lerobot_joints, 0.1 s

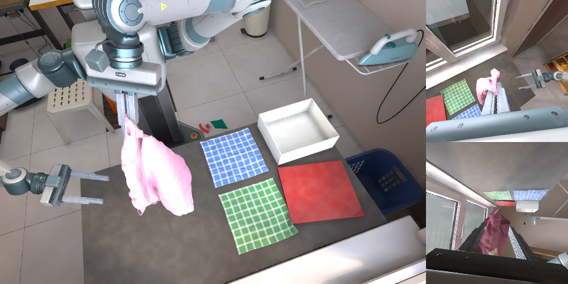R joints 78 74 -92 124 -29 21 -73, 531 -166 277, 30 92 -26, -95 32 5, 68. L joints 136 25 -96 87 122 -81 46, 589 30 591, 30 -29 -91, -36 -92 17, 3. Torso joints 639. Base. Camera 948 153 1048, -53 9 -85, 28 96 -7
{"right_j1.pos": 78.5, "right_j2.pos": 73.6, "right_j3.pos": -91.8, "right_j4.pos": 124.2, "right_j5.pos": -28.8, "right_j6.pos": 21.1, "right_j7.pos": -72.6, "right_grip.pos": 53, "left_j1.pos": 135.9, "left_j2.pos": 24.7, "left_j3.pos": -96.2, "left_j4.pos": 87.2, "left_j5.pos": 122.2, "left_j6.pos": -81.5, "left_j7.pos": 46.0, "left_grip.pos": 2, "t1.pos": 639.0, "forward.pos": 0.0, "left.pos": 0.0, "turn_left.pos": 0.0}

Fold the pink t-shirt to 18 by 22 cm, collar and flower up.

{"right_j1.pos": 78.9, "right_j2.pos": 69.3, "right_j3.pos": -90.6, "right_j4.pos": 117.2, "right_j5.pos": -22.5, "right_j6.pos": 30.6, "right_j7.pos": -79.0, "right_grip.pos": 53, "left_j1.pos": 134.7, "left_j2.pos": 25.5, "left_j3.pos": -94.0, "left_j4.pos": 86.9, "left_j5.pos": 123.7, "left_j6.pos": -82.5, "left_j7.pos": 39.2, "left_grip.pos": 0, "t1.pos": 636.5, "forward.pos": 0.0, "left.pos": 0.0, "turn_left.pos": 0.0}
